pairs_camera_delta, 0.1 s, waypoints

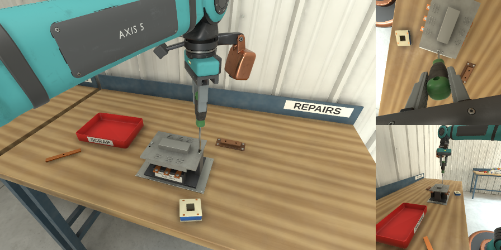R 29 -56 497, 2 81 59, -25 -57 78, 31. Base. Camera 515, -2 -81 -59

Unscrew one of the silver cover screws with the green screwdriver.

position x=+0 y=+2 z=-1 rotation rx=-0.7 ry=-27.0 rz=-19.0 grip=-8 | base forward=+0 left=-1 turn_left=+0.0
